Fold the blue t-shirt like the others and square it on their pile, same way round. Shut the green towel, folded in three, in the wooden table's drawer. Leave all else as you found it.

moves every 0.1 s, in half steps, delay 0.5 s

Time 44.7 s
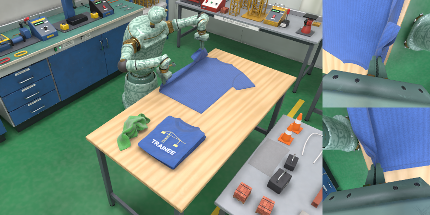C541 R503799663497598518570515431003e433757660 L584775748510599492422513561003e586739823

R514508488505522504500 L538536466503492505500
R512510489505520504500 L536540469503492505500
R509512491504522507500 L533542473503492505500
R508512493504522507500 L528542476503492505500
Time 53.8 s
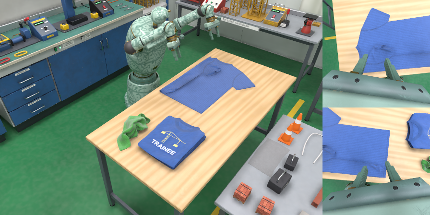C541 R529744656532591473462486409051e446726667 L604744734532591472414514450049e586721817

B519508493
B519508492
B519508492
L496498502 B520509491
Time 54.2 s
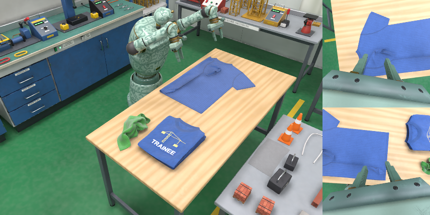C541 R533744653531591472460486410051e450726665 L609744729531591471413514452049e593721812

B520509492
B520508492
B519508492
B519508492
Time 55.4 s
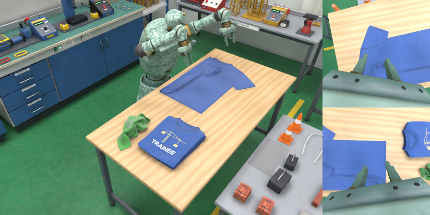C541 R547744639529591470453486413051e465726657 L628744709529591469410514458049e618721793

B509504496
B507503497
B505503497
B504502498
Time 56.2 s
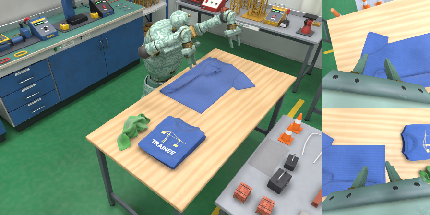C541 R551744633528591469451486414051e471726653 L634744701528591468409514461049e627721786

hold
R489506506501498502497 L491506509503502501500
R478516510502494504492 L481514519503504501494
R459530517501488506500 L467526536505506502500
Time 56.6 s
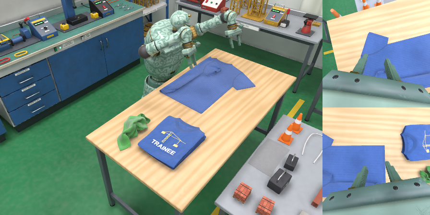C541 R551744633528591469451486414051e471726653 L635744701528591468409514461049e627721785

R444544523503482510493 L455538547508508502493
R435556531507478512500 L446552556512510505500
R430566535508476514492 L442562561515512506492
R431572537506474515500 L443570558515514506500
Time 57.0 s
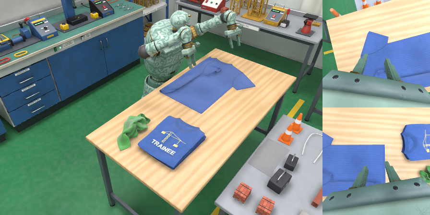C541 R549745634528591470453486413043e469727653 L633745703527591469409515462043e628721787

R435574540506474515493 L447572554515514506493
R438576541507474517500 L453576548515514506500
R441576541507476517493 L459578545515514506493
R446578543507476517500 L462580539515514506500
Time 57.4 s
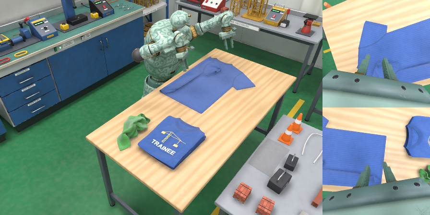C541 R537757640525594477468486406028e456734652 L623756714523594474406515470028e631723795

R450578546509474516495 L468582533515514506496
R454580545509474516500 L473584526515514506500
R457580546510476518500 L476584522513514507500
R464574542511480517500 L480580518511512508500
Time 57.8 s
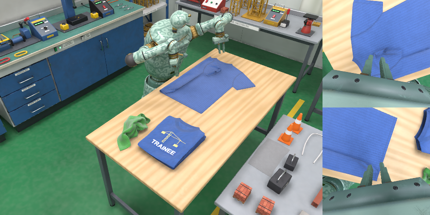C541 R523773648518597485487487402014e445743652 L613772724518597481403514481014e634729800

R474564539510482515500 L483572511509510509500
R482546530508488511500 L489552506506508506500
R490530519506492506503 L493534504505506504503
R494514510504496503503 L497514504501502502503
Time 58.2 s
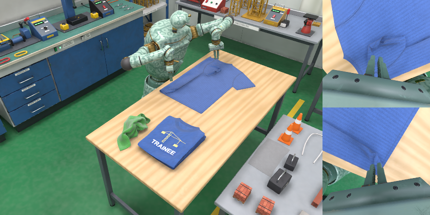C541 R513790658508599493507492401008e438751654 L607790730512599490401511493010e637736798

R497504504501498502497 L498504501500500500496
L500498500500500500500
hold
hold
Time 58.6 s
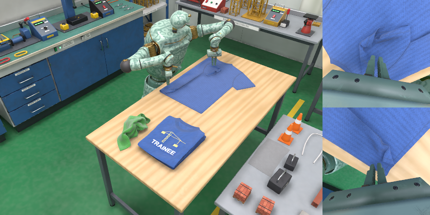C541 R509801665500600500517500402011e437754653 L604803732507600495400507500013e639743796

hold
R500502500 L498504501
R500508500 L498508501501500502500
R500516500 L500516500502500504500
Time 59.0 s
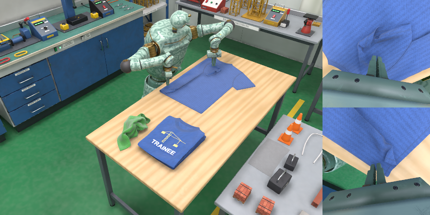C541 R509802665500600500518500402005e438755653 L604803732507600495400507500004e639744796

R497522499 L502520499502500504500
R498524496 L505520497505500504500
R499520494 L506516494505500504500
R501514488 L511512492
R502508483 L517506489
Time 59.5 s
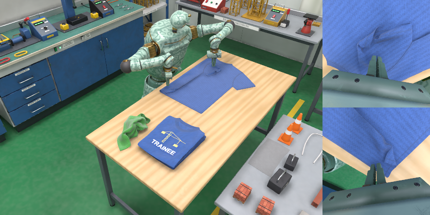C541 R509803664500600500518500402005e438755653 L604805732506600495400506500004e639745796

R503504476 L519502485
R504502470 L522500481
R504500470 L524500480
R504500470 L522500481
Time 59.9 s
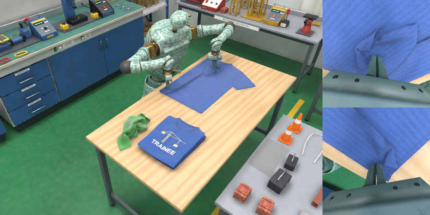C541 R509808662500600500518500402005e437757653 L606809730503600498400503500004e640748795

R504500470 L523498483
R503500469 L523498483
R503500469 L523500483
R505500468 L523500483
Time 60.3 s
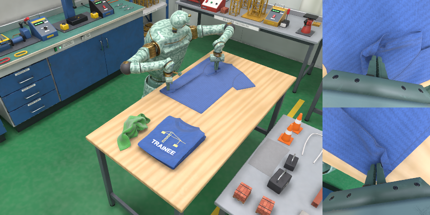C541 R510809657500600501518501402005e438758653 L610809727503600498400503500004e640749793

R505500468 L524498482
R504498470 L524498482
R504498470500502500497 L523500483
R505500472 L521500484
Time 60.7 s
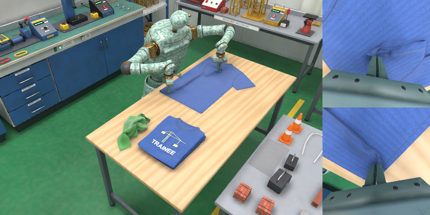C541 R511809650500600501518501402005e438758653 L615809723503600498400503500004e640750792

R506500474497500499507 L521500484
R506500478 L520498487
R507498480 L518498488
R508498485500500500500 L516498487
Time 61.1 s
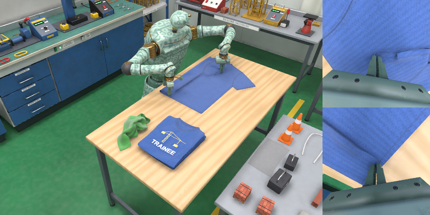C541 R512809643500600501517501402000e440758652 L620809719503600498400503500004e640750790

R509496488 L514496488
R510492490 L513494491
R509484491 L511488492
R509478491 L510482493
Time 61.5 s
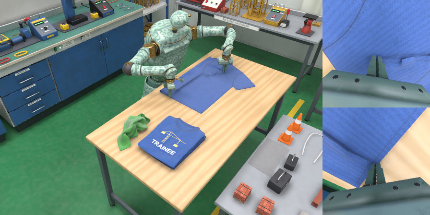C541 R514809638500600500517500402004e442759651 L625809716503600498400503500004e639751788

R510474493 L510476493
R508472493 L510474493
R508468493e512478498 L508470493
R506466494 L506466494
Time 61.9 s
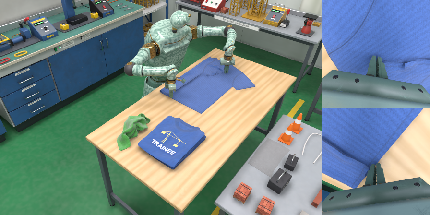C541 R516807635500600500517500402004e445758650 L628808713503600498400503500004e639751786

R504466495 L507468496
R503470496 L504474498
R504478498 L502480499
R502486499 L502486499
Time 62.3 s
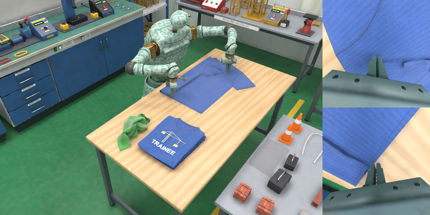C541 R518801634500600500517500402004e447755649 L630802711503600498400503500004e638748785

hold
hold
R499498503 L498498501
hold
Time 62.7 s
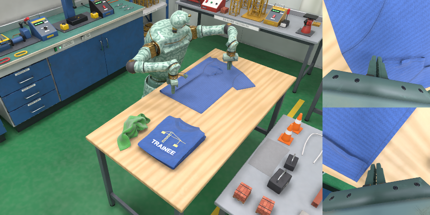C541 R519796633500600500517500402004e449752649 L631797711503600498400503500004e637746784

R500498500500500500504 L500498500500500500505
R508500493 L506500494498500501500
R518500488501500497508 L514500488496500502506
R532498476 L528500476492502502500
R547498465502500495509 L540498465487502500509
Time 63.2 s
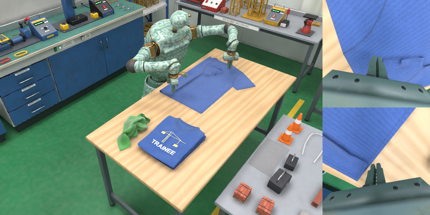C541 R519795633500600500517500402004e449752649 L631796710503600498400503500004e637745784

R559500459501500493500 L550498454484502500500
R565500456501500493509 L555500450482502501509
R565500456501500493500 L552498449482502501500
R564500458500500491508 L550498450482502501510
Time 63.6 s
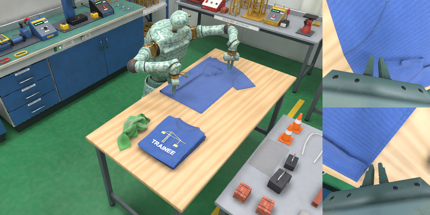C541 R523795630501600500517500402013e453751648 L634797707502600495400502500014e637747783

R561500462500500491500 L548498451480502502500
R560500463500500491509 L547498452480500502509
R559502466500500491500 L545500453482500501500
R555504468498500492500 L540502453481502499500
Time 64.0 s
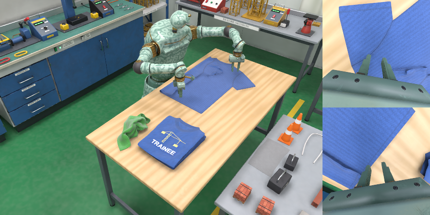C541 R536796620505600502517501402031e466752645 L645797697501599483400501502032e637751778

R553514471499500494500 L538512457484502500500
R548524476499500494500 L535524460488500499500
R543536479499500494500 L529534461490500499500
R534544484500500496503 L523538467490500499500
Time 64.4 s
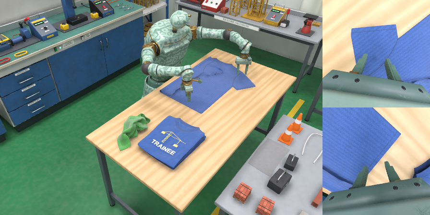C541 R549796612511599503518501402048e480753645 L655797687499596471400499503051e634755771

R524536489500500496500 L515530478
R515524494 L509522488495498498500
L503508494
hold
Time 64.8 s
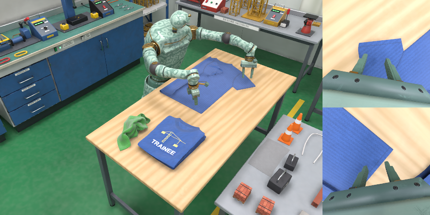C541 R560801607515599503518500402048e492756647 L663802678498593463400499504051e630759762

R498498501 L500498500500500500500
hold
hold
hold
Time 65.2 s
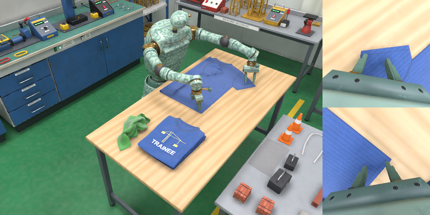C541 R563807605517598504518501402051e497760648 L665807674498591459400500503051e628762759

hold
L498496501
hold
L500496500
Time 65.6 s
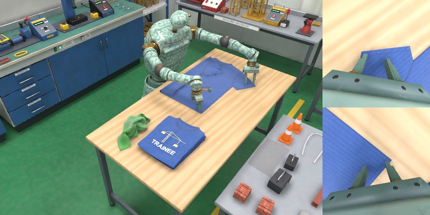C541 R563807605517598503518500402051e496760648 L665807674499591459400500503051e627762758

hold
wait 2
R500502500 L498502501
R500512500 L498510501
R501518502 L500518500
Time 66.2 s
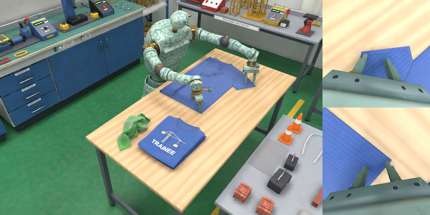C541 R563807605517598503518500402051e496760648 L665807674499591459400500503051e627762758

R501518502 L499518498
R501514502 L498512496
R498510501 L499508498
R498508501500500500497 L500508500
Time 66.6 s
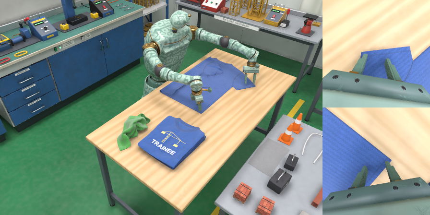C541 R563809605517598503518500402051e497760648 L665808674499591459400500503051e627762758

R500508500500500500509
hold
R500506500
hold
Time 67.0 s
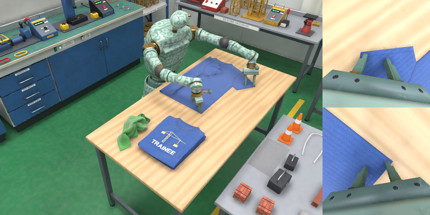C541 R564811605517598503518500402051e497762648 L665810673499591459400500503051e626764757

hold
L500506500
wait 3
R498504501501500502490 L498506501500500500490
R497504504501500502490 L496506500500500500490
R498506505500500500497 L494506501503500501490
R498506505 L494506501503500501496
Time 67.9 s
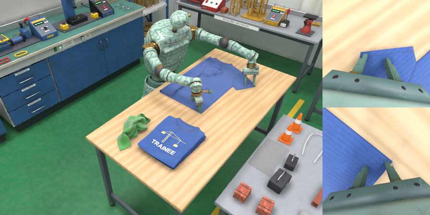C541 R564811605518598503518500402050e497762648 L665810673499591459400500503051e626764757

R498506508500500500490 L493506499500500500490
R498506508 L494506501
R498506508501500502497 L492506502500500500495
R499506507 L491508500
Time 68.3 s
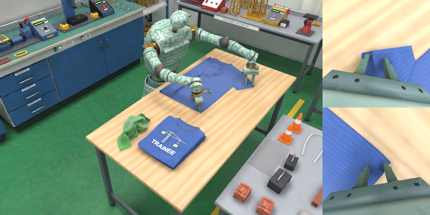C541 R563811606517598503518500402037e496762648 L664810673499591459400500503037e627764758

R499506507500500500492 L493508499503500501493
R498506508 L493506499
R497506506502500499495 L493506499500500500494
R499506507 L492508502500500500500
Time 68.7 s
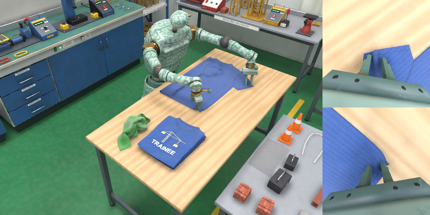C541 R563811608517598503518500402025e494762647 L663810674499591459400500503024e628764759

R499506507501500502495 L492508502500500500496
R498506508 L492508502
R498506508 L494508501503500501495
R498506508 L493508499
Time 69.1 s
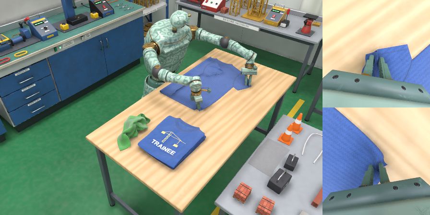C541 R563811609518598503518500402012e492762647 L661810673499591459400500503011e629765760

L493508499
hold
L498506501500500500500
hold
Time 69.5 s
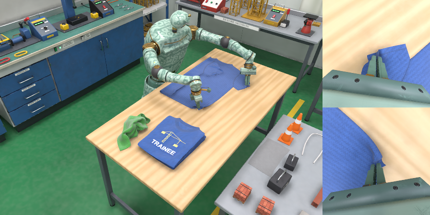C541 R563811610517598503518500402004e491762646 L660810674499591459400500503003e630765762

hold
hold
hold
hold
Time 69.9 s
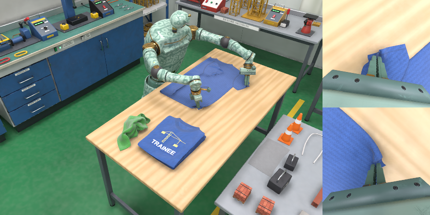C541 R562811611517598503518500402004e491762646 L659810673499591459400500503003e630765762

R499504503500498500500 L498500501500504500500
R499500503500496500500 L497490504502506499500
R499494503500490500500 L494472506503510501500
R497488504500486500500 L489452508501514502500
R495480503501482502500 L484442513500516500500
R494476506501480502500 L482438517502520499500
R492478507500480500500 L478442519502522499500
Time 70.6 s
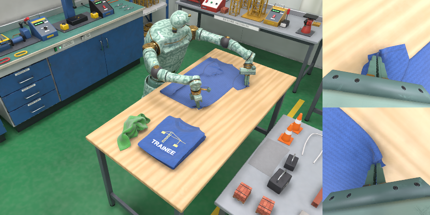C541 R562811611517598503519499402004e490762646 L659810674498591459400500505003e630765762

R492480507500480500500 L476444520502520499500
R492482507500480500500 L474450523502520499500
R491484509500478500500 L470452525503520501500
R490484510500478500500 L466454530503520501500
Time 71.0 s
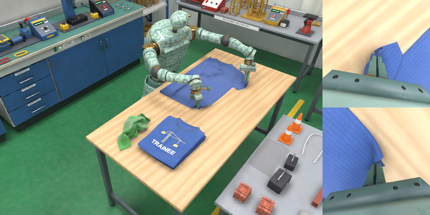C541 R562808611516599505530500404004e491761646 L657800676494592460401500515003e631760763

R487484509500480500500 L463454532502520499500
R485484510498480501500 L458458536502520499500
R484486513498480501500 L455460538502520499500e512478535
R484488513501480502500 L451468540503520501500
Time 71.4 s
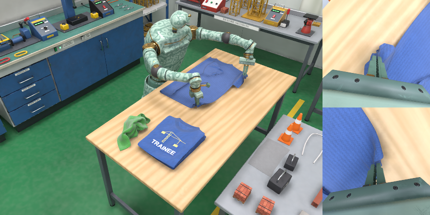C541 R560804613515599508546500411004e490760646 L651788681488592463405500531003e632755767

R483490514501478502495 L449476541503520501500
R483494514500478500500 L451486540503520501500
R484496516500480500500 L452492542503520501500
R484496516500480500500 L450494543500520500500
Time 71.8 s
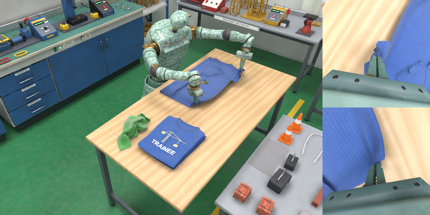C541 R558801615514599509557499418004e488759646 L644780687485593466410501543003e635751773

R483496514500480500500 L449496544500518500500
R483498514500478500500 L446496543503518501500
R483498514500478500500 L446498543503518501500
R483500514499478503500 L446498543502520499500
